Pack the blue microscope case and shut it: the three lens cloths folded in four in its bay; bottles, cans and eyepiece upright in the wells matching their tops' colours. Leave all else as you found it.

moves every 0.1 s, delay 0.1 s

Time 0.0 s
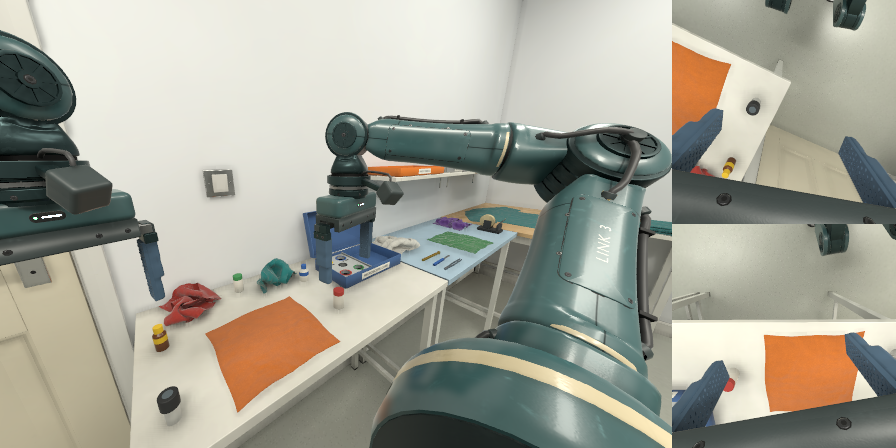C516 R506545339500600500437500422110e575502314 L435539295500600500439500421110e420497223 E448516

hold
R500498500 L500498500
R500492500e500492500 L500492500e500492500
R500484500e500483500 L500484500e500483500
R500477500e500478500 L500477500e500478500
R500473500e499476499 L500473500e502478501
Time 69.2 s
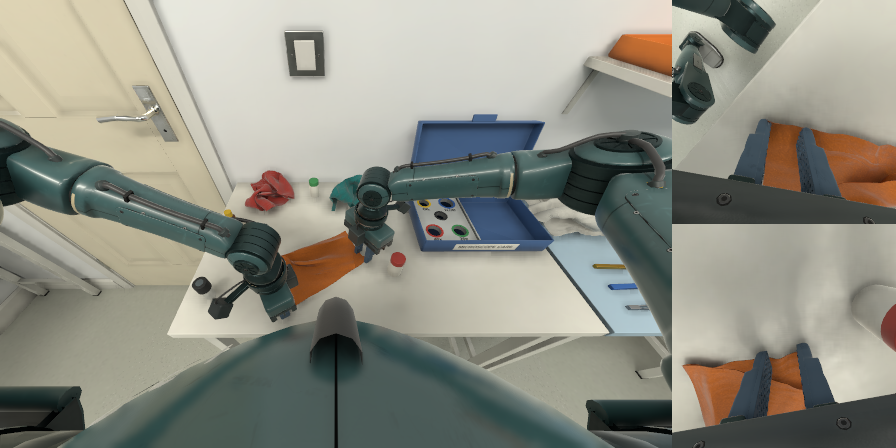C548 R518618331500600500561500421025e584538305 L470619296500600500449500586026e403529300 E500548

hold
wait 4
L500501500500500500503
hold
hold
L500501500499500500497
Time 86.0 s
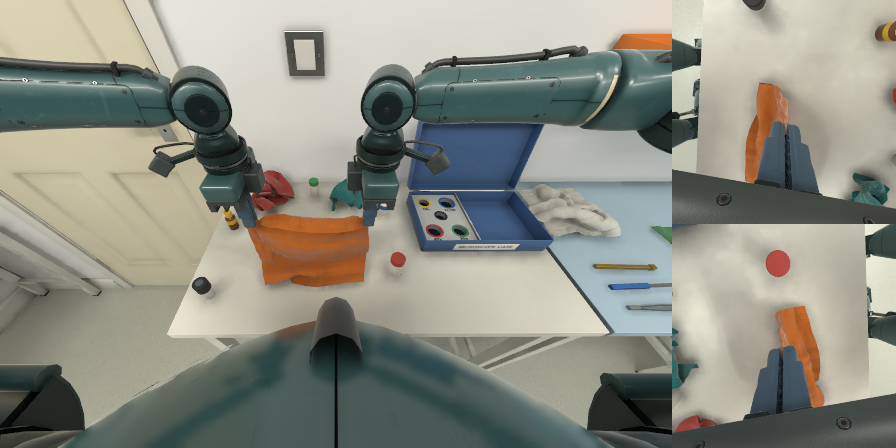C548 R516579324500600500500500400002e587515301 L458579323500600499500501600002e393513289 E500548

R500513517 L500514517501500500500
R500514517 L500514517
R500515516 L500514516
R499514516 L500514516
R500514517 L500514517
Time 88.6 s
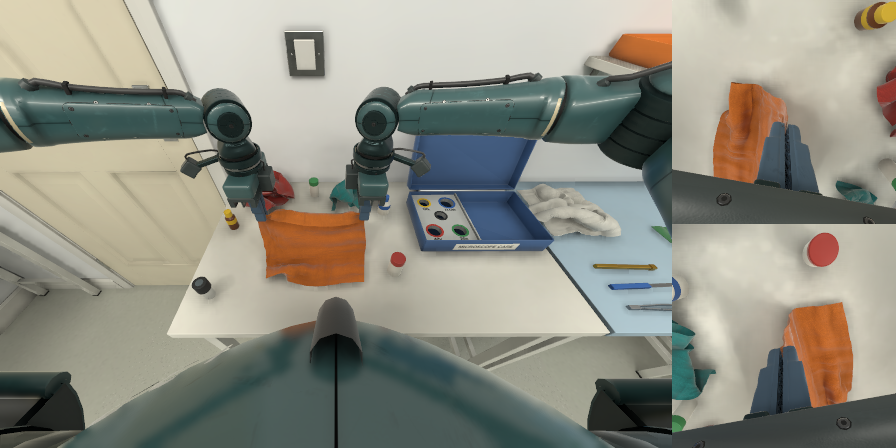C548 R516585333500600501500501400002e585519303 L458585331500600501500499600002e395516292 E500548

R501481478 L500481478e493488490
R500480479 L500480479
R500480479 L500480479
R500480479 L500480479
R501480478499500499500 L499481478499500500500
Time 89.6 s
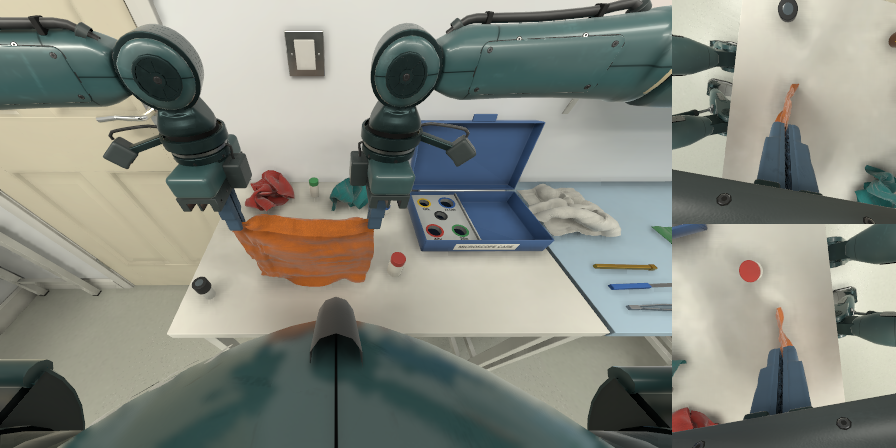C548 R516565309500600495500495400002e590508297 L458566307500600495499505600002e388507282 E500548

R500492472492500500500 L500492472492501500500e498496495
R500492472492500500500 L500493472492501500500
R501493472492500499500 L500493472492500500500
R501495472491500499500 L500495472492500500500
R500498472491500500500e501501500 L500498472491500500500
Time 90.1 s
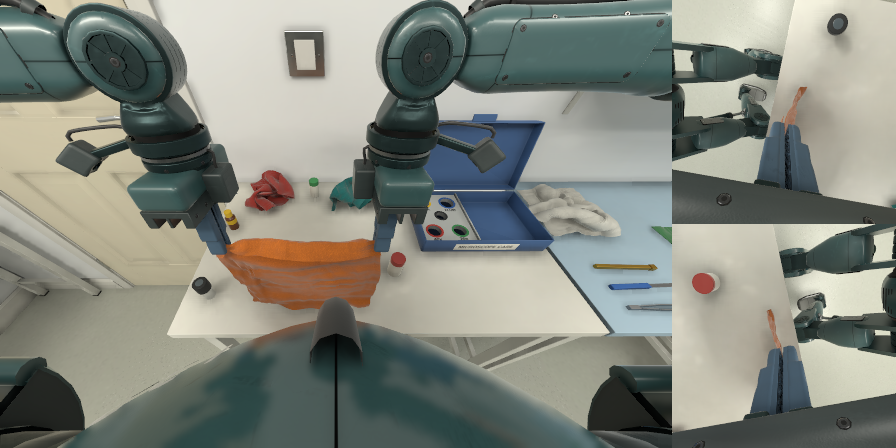C548 R516561293500598482500482402002e591507297 L458562292500598481500519598002e387506280 E500548

R500502472491500500500e501502500 L500502471490500500500
R501504472490500500500e501504501 L500504472490500500500
R500507474491500500500 L500507474491500500500
R500508478492500500500 L500509478492500500500
R500506487 L500507487
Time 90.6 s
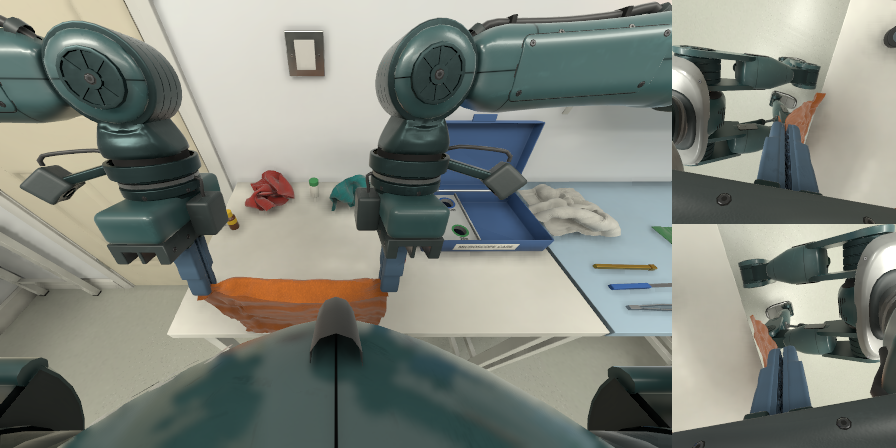C548 R516564278500594465500465406002e591510298 L458564276500593464500536593002e385509279 E500548

R500502496 L500502496498500500500
hold
hold
hold
R500511499499500500500 L500511499
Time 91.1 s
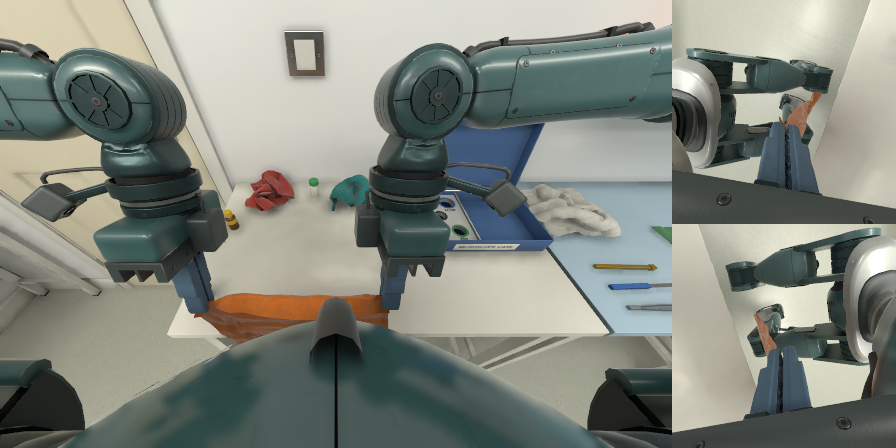C548 R516564277500593463500463407002e591510298 L458565275500593463500537593002e385509280 E500548

R500523498 L500523498e501506504
R500529499 L500529499499500500500e501508505
R500528500 L500528501
R500524505501500500500 L500524505502500500500
R499519511503500500500 L500519510504500500500
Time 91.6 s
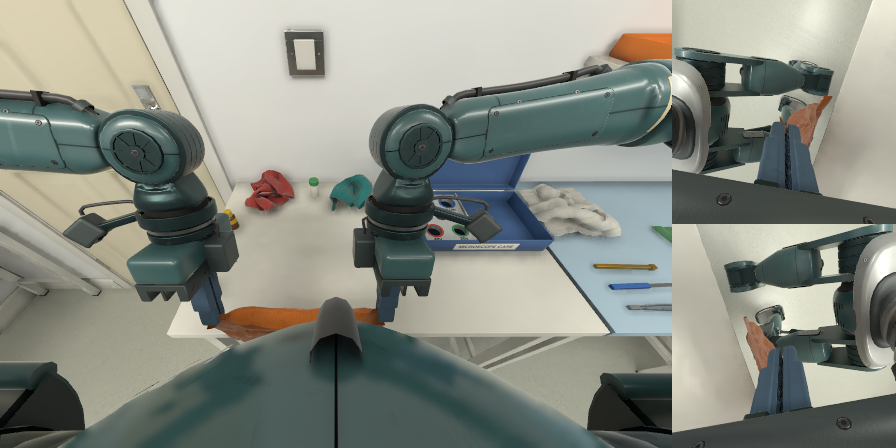C548 R516578277501593463500463407002e590517300 L458578276500593463500537593002e386514282 E500548

R499512518506500500500e498499501 L500511518505500500500
R499505525507500501500e500495499 L500505525507500500500
R500502529508500501500 L500502529508500500500
R500502529509500500500 L500502529509500500500
R500502529509501500500 L500502529509500500500
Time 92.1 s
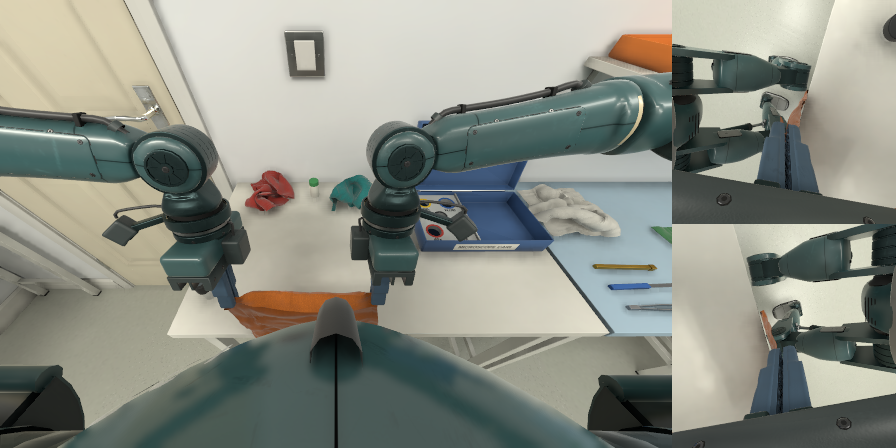C548 R516582290500597475501475403002e590517300 L458582288500597475500525597002e387515284 E500548

R499502529508500500500 L500502529509500500500
R500502529508500500500 L501502529508500500500
R500502529509500500500 L501502529508500500500e504497503
R500502529509500500500e498495500 L500502530509500499500e503497501
R499503529508500500500e498495500 L500502529509500500500
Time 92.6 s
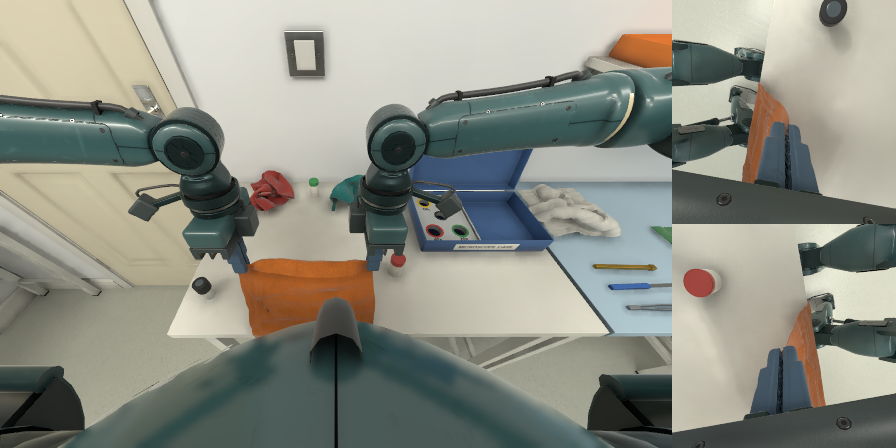C548 R516582306500600490500490400002e589516300 L458583304500600490500510600002e389514285 E500548

R499504528507500500500 L500503528507500500500
R499507528506500500500 L500506528506500500500
R500510527505500500500 L500509527504500500500
R500512525 L500512525503500500500
R499514525 L501514525
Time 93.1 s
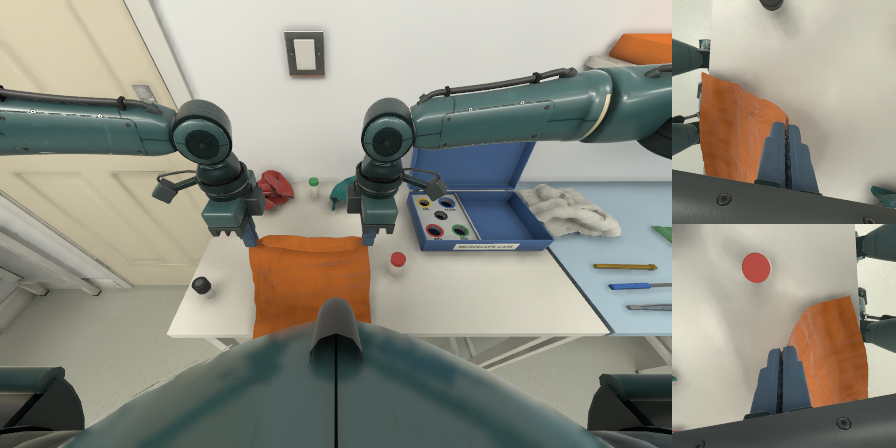C548 R516586319500600499501499400002e587518302 L458586317500600499500501600002e392516289 E500548

R499516524 L500516525
R500517524 L500516524e510506510
R500516524501501501500 L500516524e509505509
R499514522 L500514522e508506508
R499512519 L500512519e507507507
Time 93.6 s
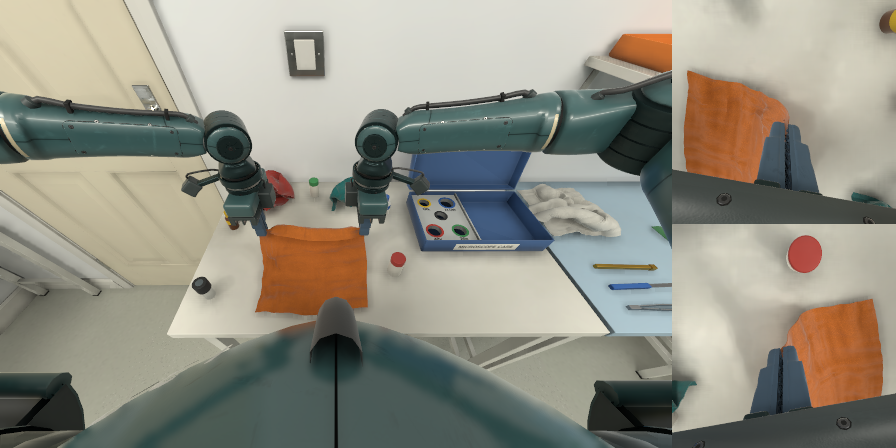C548 R516594332500600500500500400002e584524305 L458595330500600500500500600002e397520294 E500548

R500509514 L500509514e507505506
R500506510 L500506510
R500503505 L500503505
hold
hold
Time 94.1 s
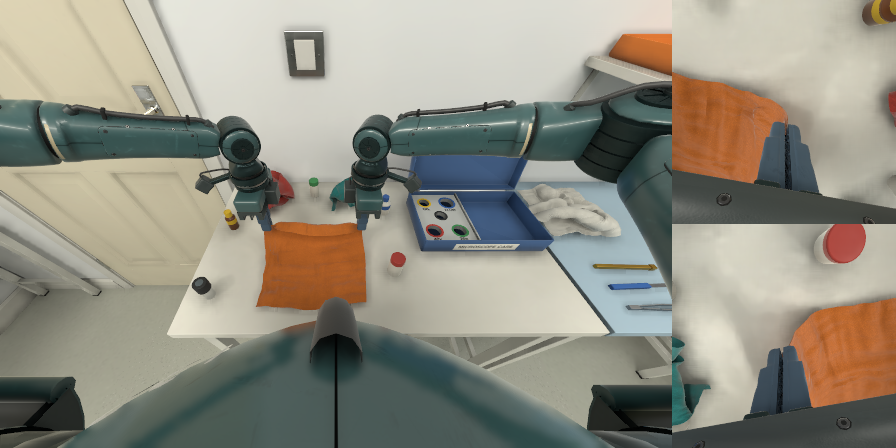C548 R516598337500600500500500400002e582526305 L458598336500600500500500600002e399522296 E500548

R500500500
R500500500 L500500499
R500500497500499500500 L500500496
R500500493 L500500491500499500500
R500500489500499500500 L500500486500498500500
R500501486500498500500 L500501483500498500500
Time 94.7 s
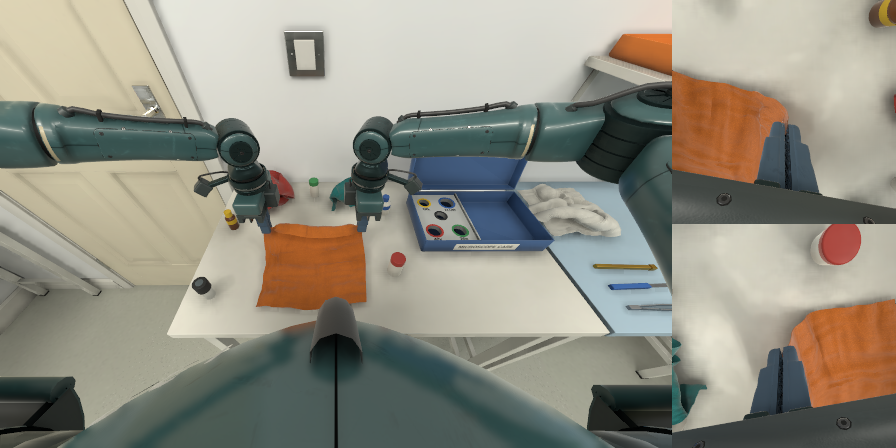C548 R516598335500600500501500400002e583526305 L458598333500600500498500600002e397521295 E500548

R500502486500498500500e504496498 L500502482
R500504486500498500500 L500504483500499500500
R500507486 L500508484500498500500
R500511487500499500500 L500511485
R500512488 L500512486
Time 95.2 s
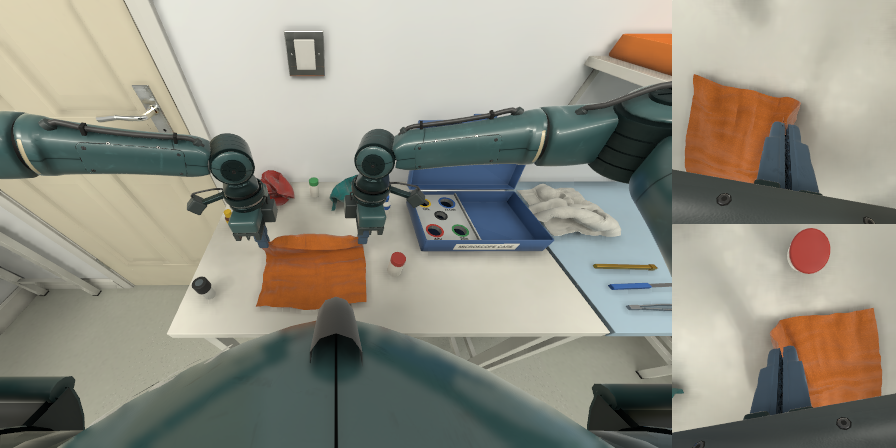C548 R516601327500600500504500400002e584526304 L458601324500600500495500600002e394522293 E500548

R500513487 L500513486
R500513487500499500500 L500513486499499500500e497503499
R500512487 L500512486e498501499
R500512487500499500500 L500512486500499500500
R500513487 L500513486
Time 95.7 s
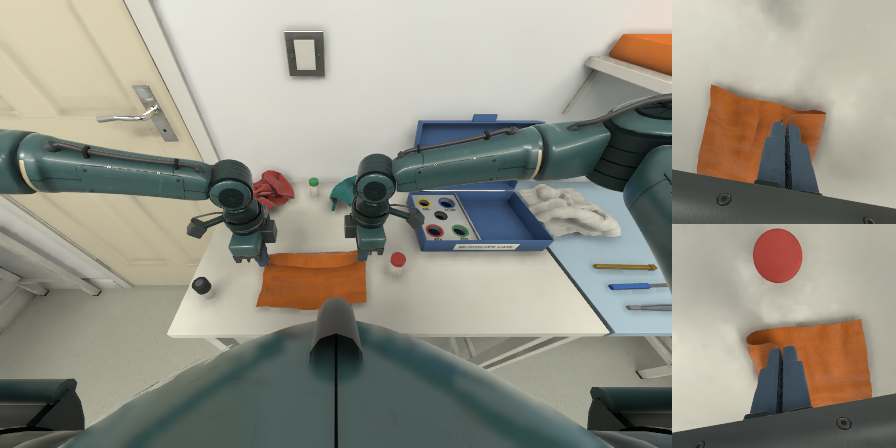C548 R516608320500600500506500400002e585529304 L458609315500600500494500600002e393524293 E500548

R500512487500499500500 L500513486
R500512487 L500512486
R500511489 L500511487500499499500
R500510490 L500510489
R499508492500499500500 L499507492
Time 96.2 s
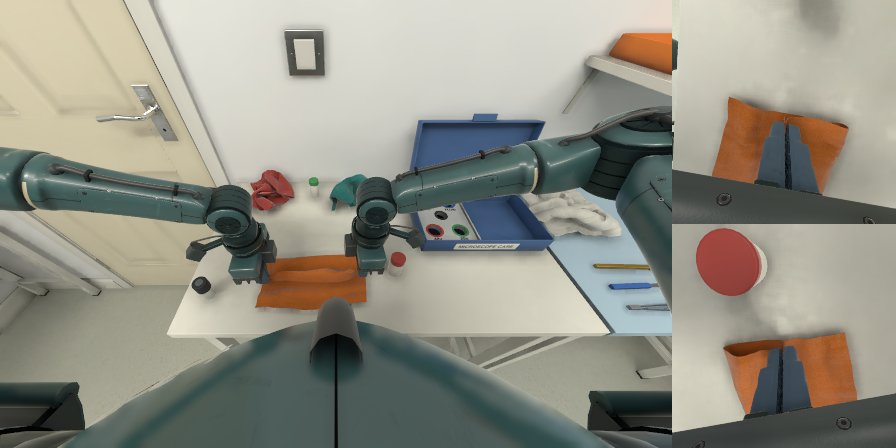C548 R516614314500600500507500400002e585532305 L458614309500600500493500600002e392528292 E500548

R499505495 L500505494
R500502498e497496501
Re500498500
hold
hold
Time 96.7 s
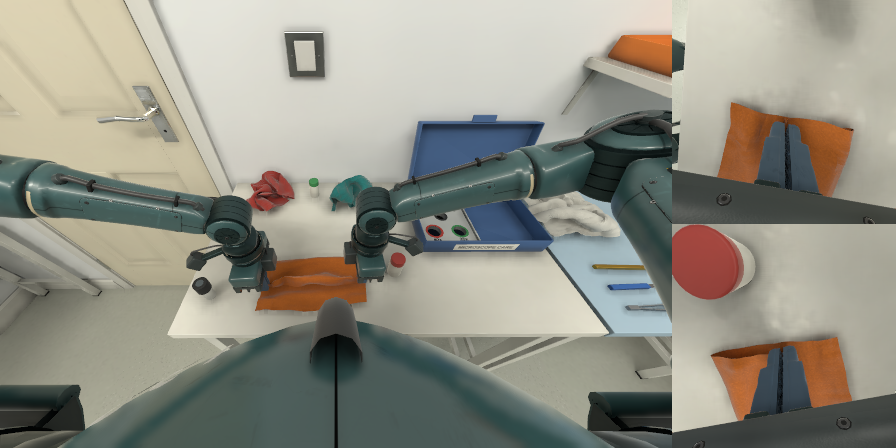C548 R516615313500600500507500400002e585532305 L458616308500600500493500600002e392529292 E500548

hold
hold
R500503501 L500504501
R500507501 L500507501
R500507501 L499507501
R500505502 L499505502
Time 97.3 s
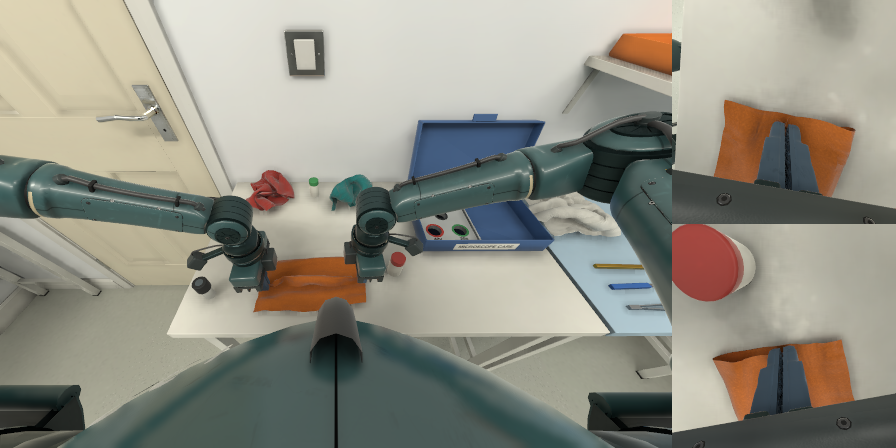C548 R516617313500600500507500400002e584533305 L458618308500600500493500600002e392530292 E500548

hold
R500502500500500500510 L500502500500500501510
R500501499500500500507 L500502499500500501507
R500501498500500500510 L500502498500499500512
R500501497 L500501496
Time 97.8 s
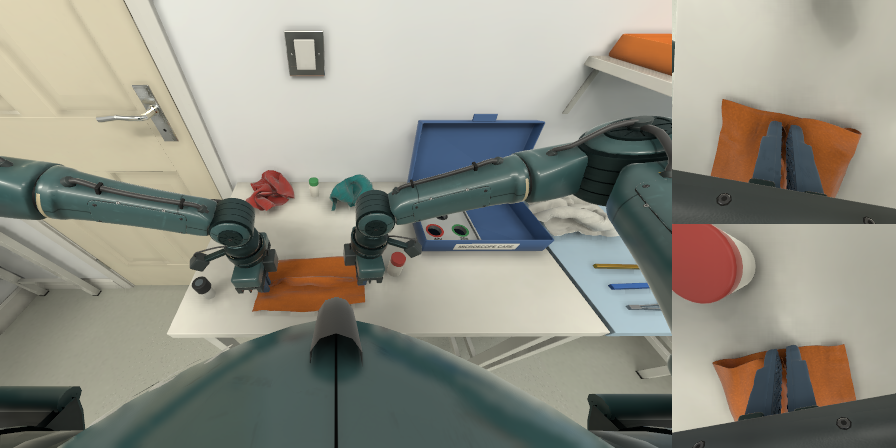C548 R516618313500600500507500400012e584534305 L458618308500600500493500600011e393530293 E500548

R500501496500500500508 L500501496500500500509
R501501496 L500501496
R501501497500500500506 L500501496500500500506
R501501496 L500501496
R500501496500500500506 L500501496500500500506
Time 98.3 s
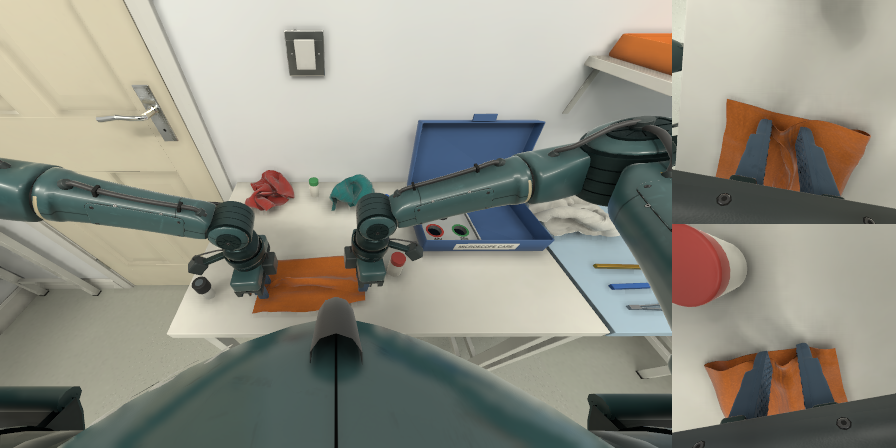C548 R516618312500600500508500400026e585534305 L458618306500600500493500600026e392530292 E500548

R500501496 L500501496
R500501497499500500506 L500501496500500500506
R501501496 L500501495
R501501496500501499506 L500501496499500500507
R500501496 L500501496
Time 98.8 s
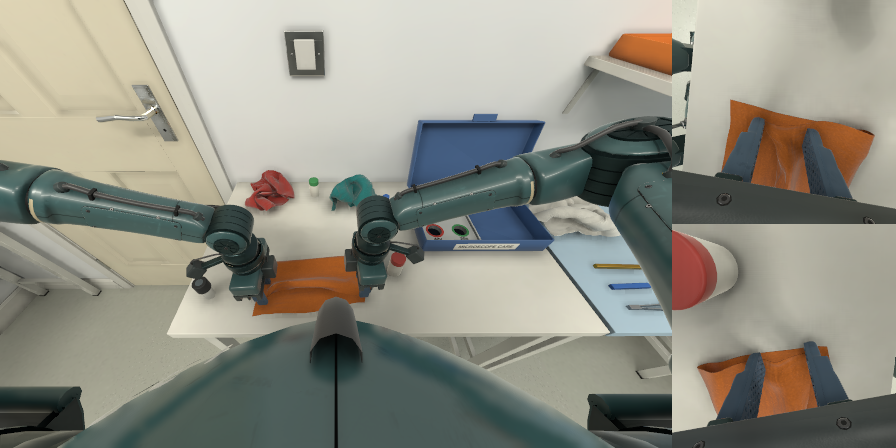C548 R516618310500600500507500400042e585534305 L458618304500600500493500600042e392530292 E500548

R500501497500500500500 L500501496500500500500
R500501497
L500501498
hold
R500500499 L500500499
